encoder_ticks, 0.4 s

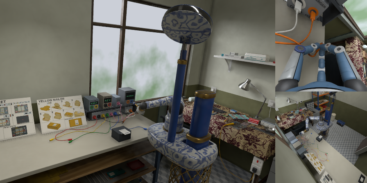R joints 58 92 71 110 23 -76 -9, 656 -150 60, 71 -43 -56, -32 -90 28, 0, tips 0 -11 145, 4 2 142, -7 7 145. Torso joints 527. Base. Camera -876 1141 818, 75 -61 -26, -61 -79 9
2712,3100,2857,3298,2309,1183,1948,0,0,-11,145,4,2,142,-7,7,145,527,0,0,2048

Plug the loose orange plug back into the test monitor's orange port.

2826,3080,2871,3310,2370,1455,1847,0,0,2,138,-7,-4,135,9,-5,134,527,0,0,2048
